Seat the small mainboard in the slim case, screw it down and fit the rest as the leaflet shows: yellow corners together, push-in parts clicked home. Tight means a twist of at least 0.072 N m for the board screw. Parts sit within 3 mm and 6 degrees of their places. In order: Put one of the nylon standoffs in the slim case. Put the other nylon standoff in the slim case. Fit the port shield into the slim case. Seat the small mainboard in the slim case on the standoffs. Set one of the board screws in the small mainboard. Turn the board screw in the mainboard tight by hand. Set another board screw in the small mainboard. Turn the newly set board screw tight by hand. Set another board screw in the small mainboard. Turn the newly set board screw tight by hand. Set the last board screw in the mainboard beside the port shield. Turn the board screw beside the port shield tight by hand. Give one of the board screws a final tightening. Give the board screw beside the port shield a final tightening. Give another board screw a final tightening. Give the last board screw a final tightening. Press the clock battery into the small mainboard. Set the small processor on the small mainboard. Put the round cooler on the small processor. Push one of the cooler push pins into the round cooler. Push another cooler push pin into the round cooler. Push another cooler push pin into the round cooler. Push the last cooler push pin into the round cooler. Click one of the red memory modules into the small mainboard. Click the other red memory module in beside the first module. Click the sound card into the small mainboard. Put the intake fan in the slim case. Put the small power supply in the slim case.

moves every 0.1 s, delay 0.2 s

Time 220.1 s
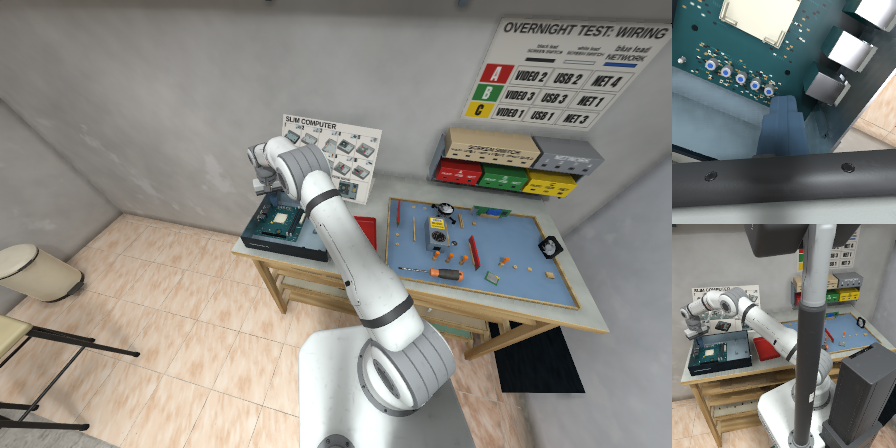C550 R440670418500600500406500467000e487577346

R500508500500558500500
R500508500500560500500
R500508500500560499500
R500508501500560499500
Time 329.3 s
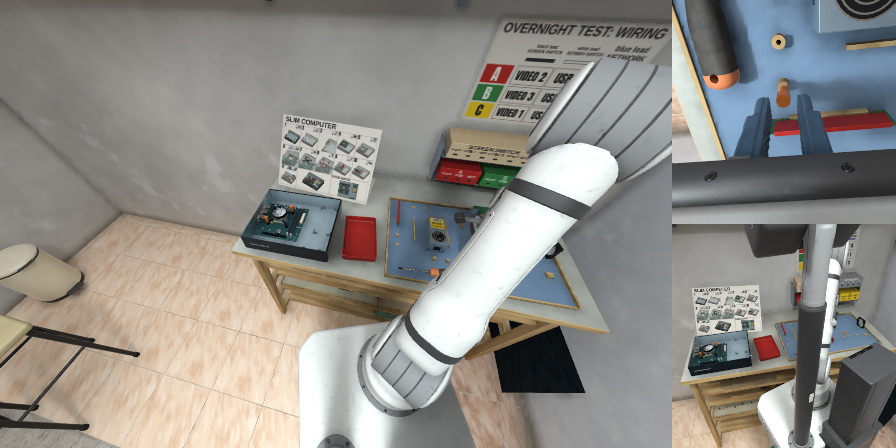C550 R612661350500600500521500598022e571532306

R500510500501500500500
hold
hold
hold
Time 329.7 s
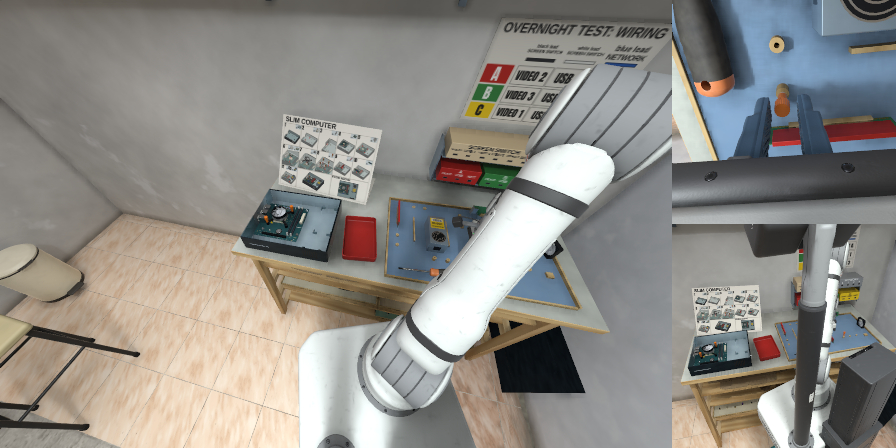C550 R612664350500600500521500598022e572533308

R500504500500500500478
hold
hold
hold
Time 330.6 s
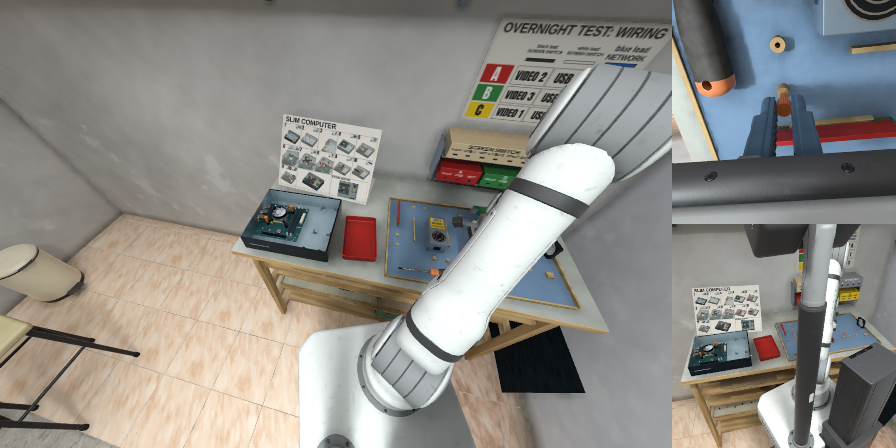C550 R612664350500600500521500598012e572533307

R500486500
R500491500
hold
hold
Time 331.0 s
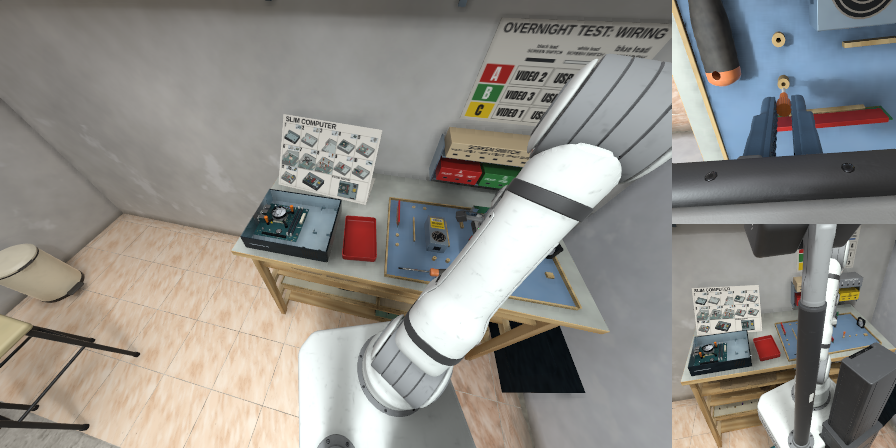C550 R612657350500600501521499598012e569530304

hold
hold
R496494501
R490485503
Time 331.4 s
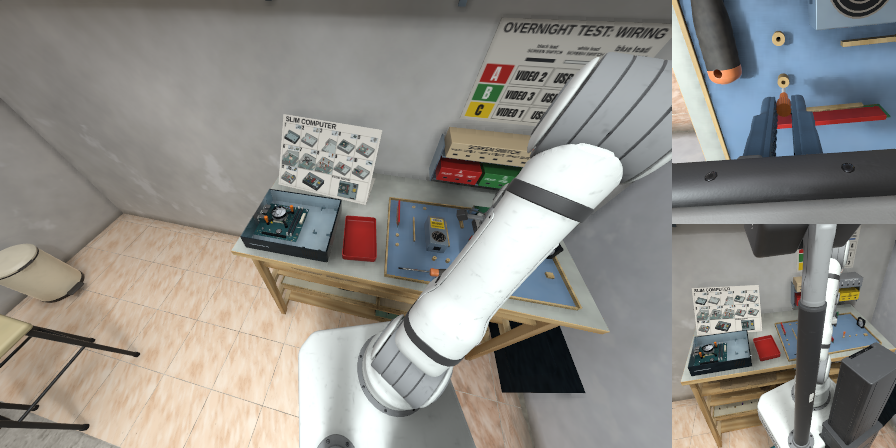C550 R612657350500600500521500598012e569530304

R477480505
R464482508
R455486511
R451491513
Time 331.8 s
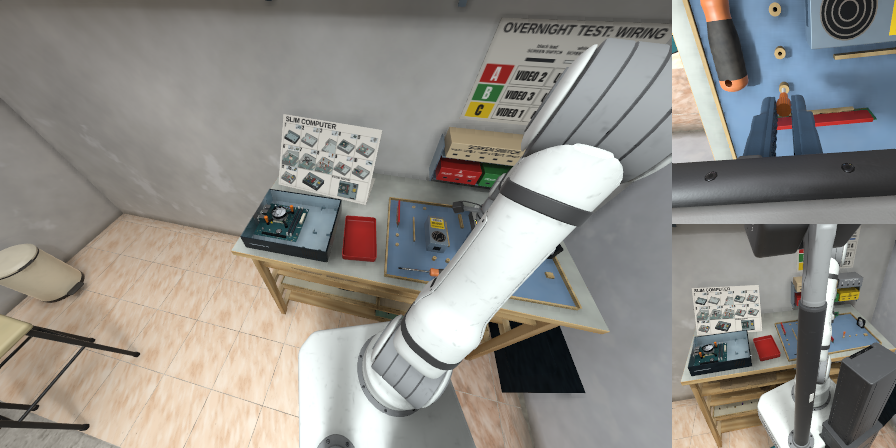C550 R600647353501600500521499598012e560526299

R449496513
R448499513
R448500513
R448502513
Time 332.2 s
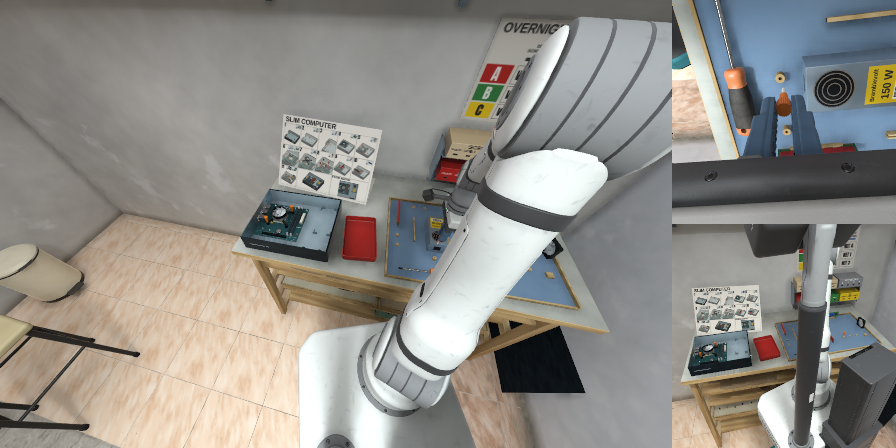C550 R581644358501600500521499598012e550523296

R448503513
R447504513
R447504513
R448504513
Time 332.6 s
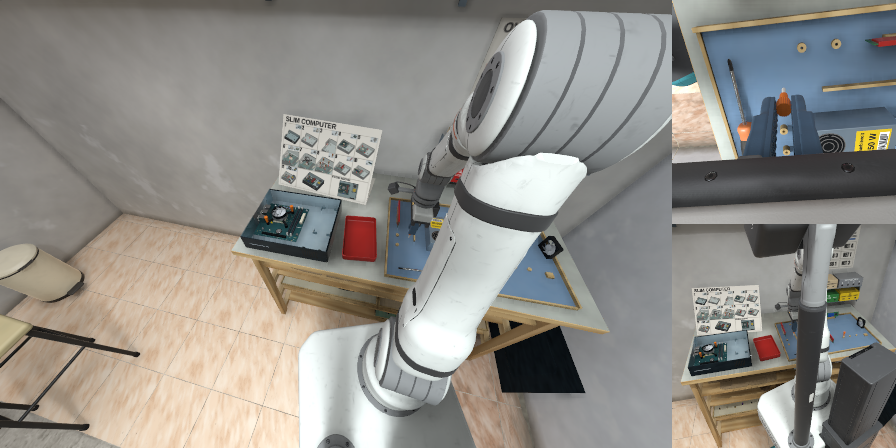C550 R555643364501600500521499598012e543523296

R448505513
R448505514
R447504514
R447504514
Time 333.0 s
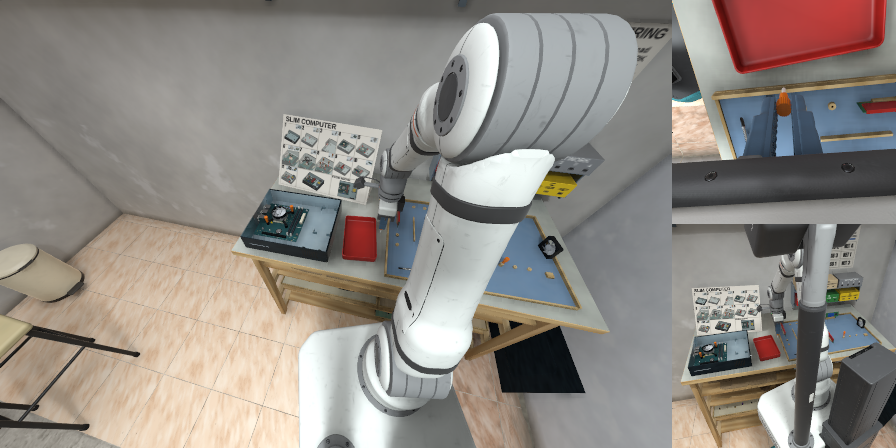C550 R535643369501600500521499598012e536523299

R448504514
R448505514
R447505514
R447505513500500500500
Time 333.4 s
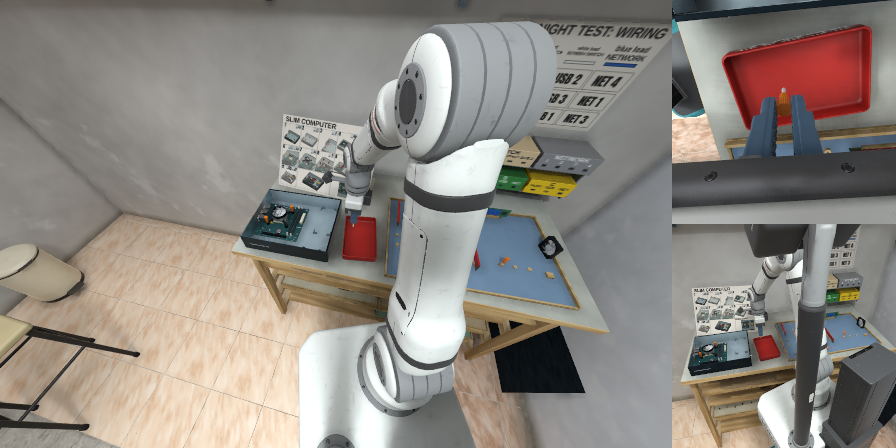C550 R513643374500600500521499598012e529526305

R448505513
R448506514
R448507514
R448509514
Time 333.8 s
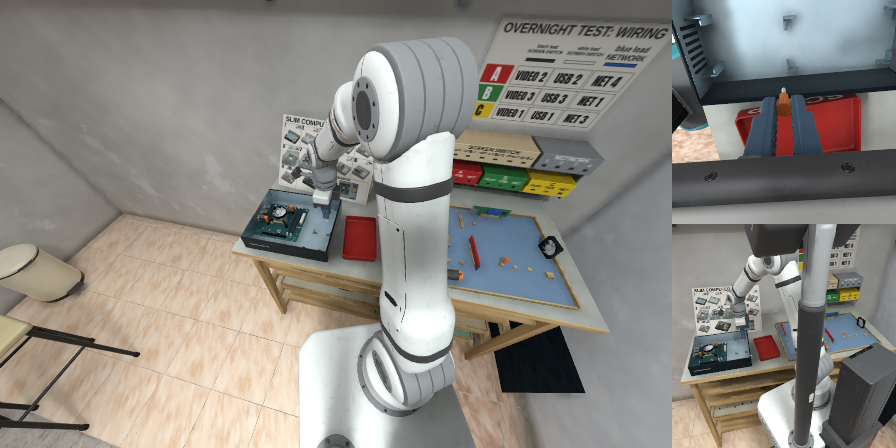C550 R490643380501600500521500598012e519530312

R448511513
R449514513
R454518512
R461522510
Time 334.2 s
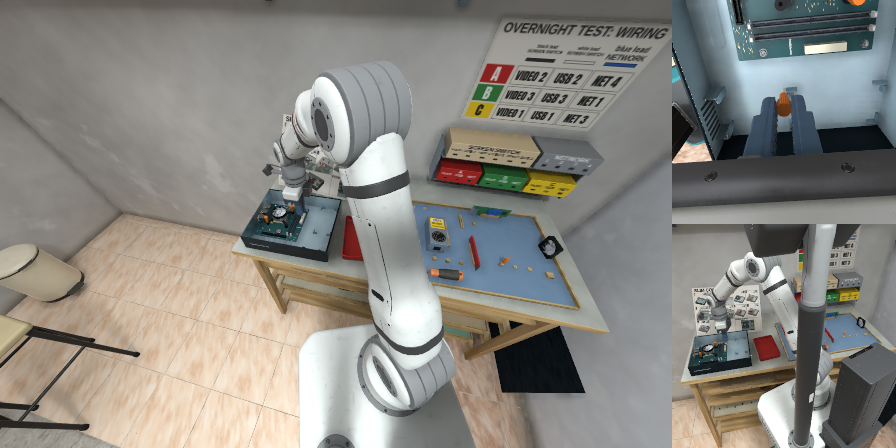C550 R468646386501600500521500598012e507537319

R474523507
R486521503
R495514501
hold
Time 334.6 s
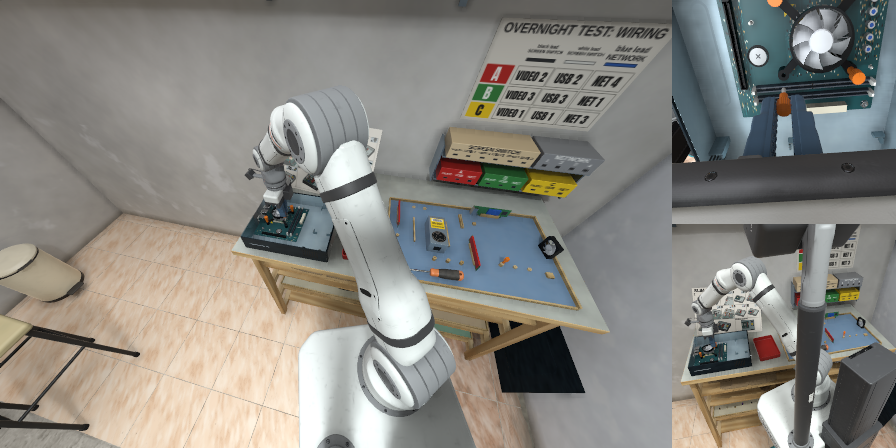C550 R456654389501600500521500598012e499544325

hold
R501504500
hold
hold
R500511500
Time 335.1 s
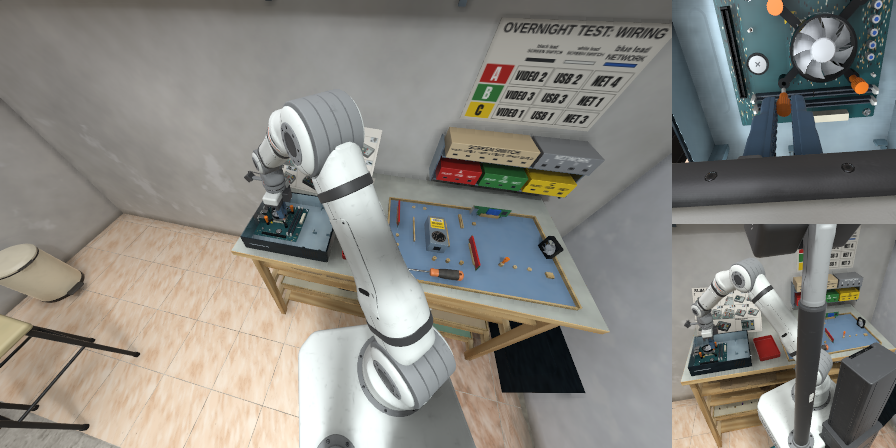C550 R455655389500600500521500598012e499545325

R500517499
R500516500
R500510500
R500507500
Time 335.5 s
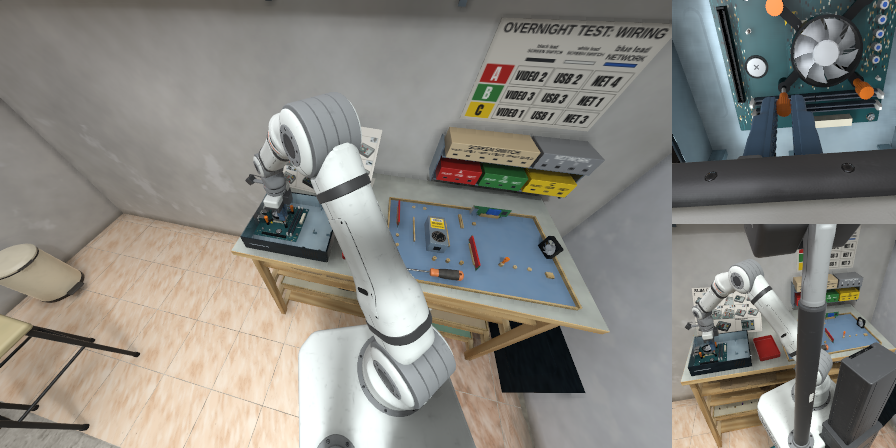C550 R455659389500600500521500598012e498546327

R500508499
R500507500
hold
hold
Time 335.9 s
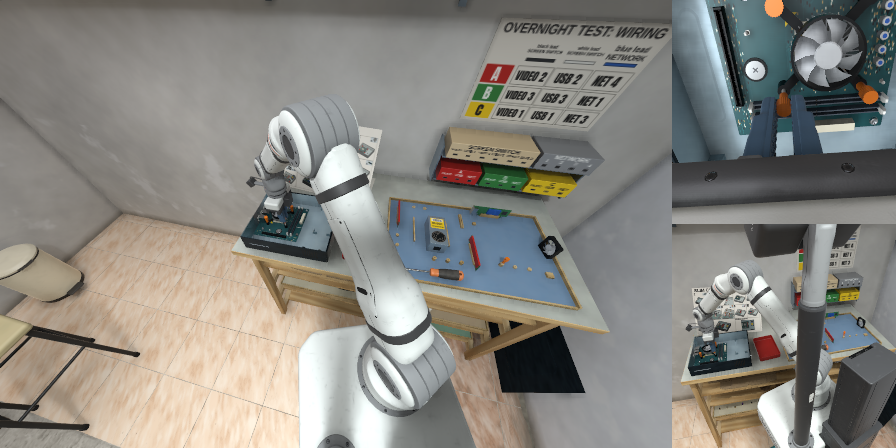C550 R455660389500600500521500598012e497547327

hold
R500507500
R500509500
R500510500
R500510499
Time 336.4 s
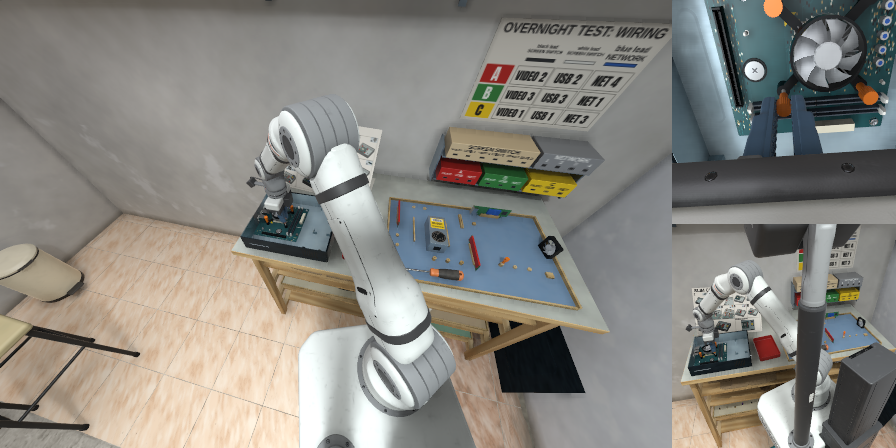C550 R455661389500600500521500598012e497548328

R500509499
R500509500
R500509500
R499509500
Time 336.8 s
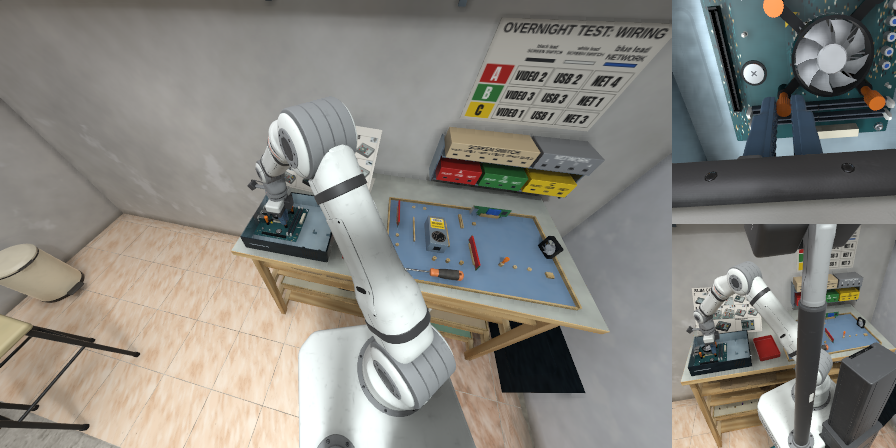C550 R455663389500600500521500598012e497548329

R499510500
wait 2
R499508500
R499505500
R499504500
R499503500
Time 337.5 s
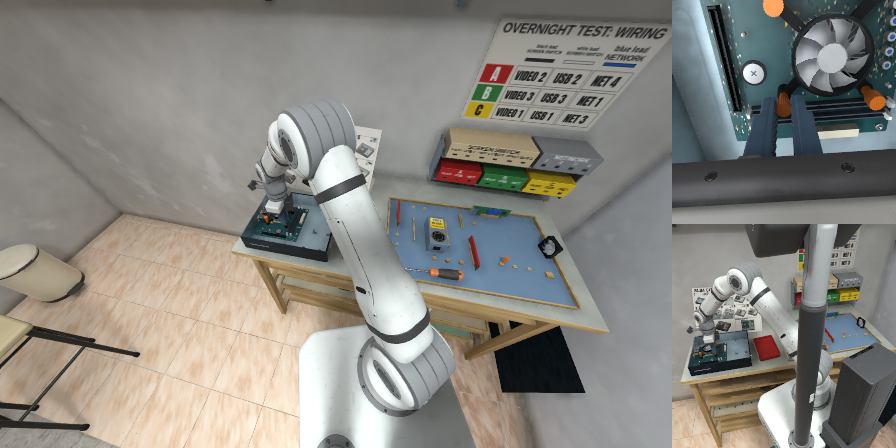C550 R455663389500600500521499598012e496548329

R499502500
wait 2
R499502500500500500514
R499502500500500500507
hold
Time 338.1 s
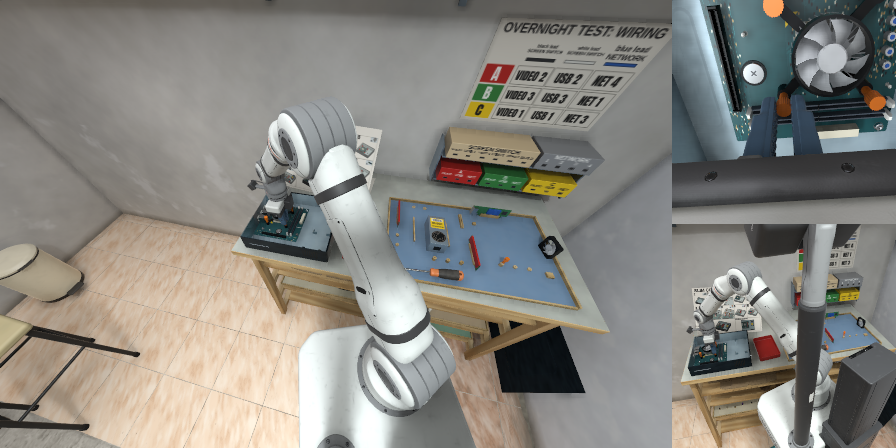C550 R455663389501600500521500598012e497548328

hold
hold
hold
hold
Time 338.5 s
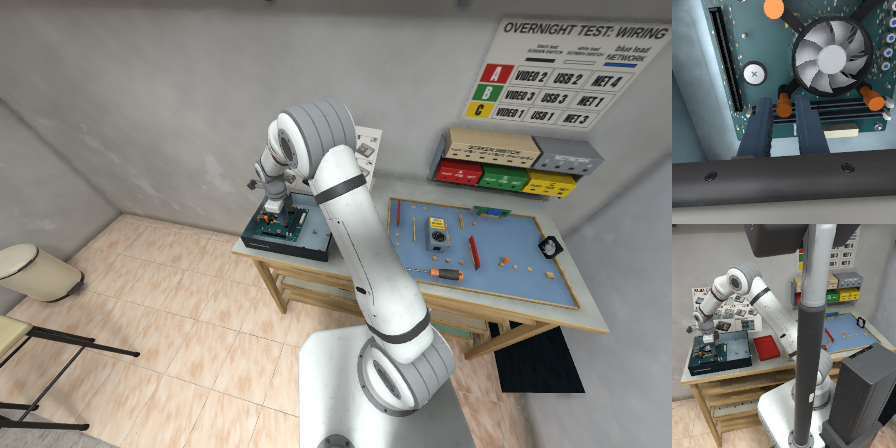C550 R455663389501600500521500598019e497548328

hold
R506495499
R514487497500500500503
R528484494
R541487491
R549491489
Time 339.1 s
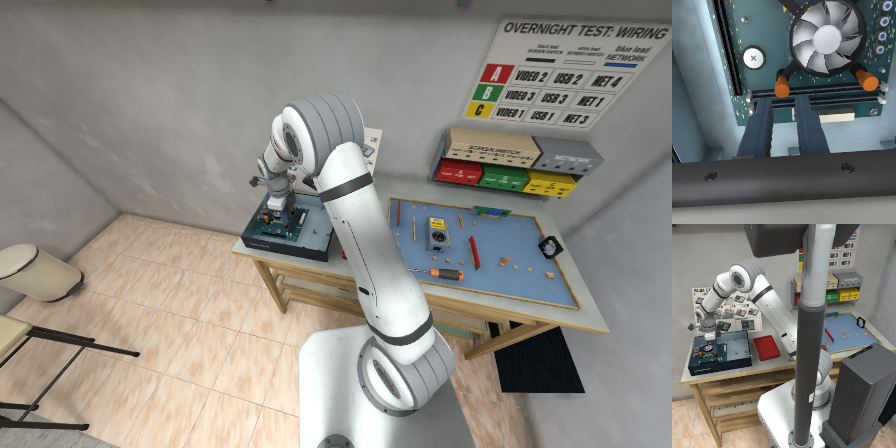C550 R464656387500600501521499598022e501543325

R552494488
R553498488
R554500488
R554502488
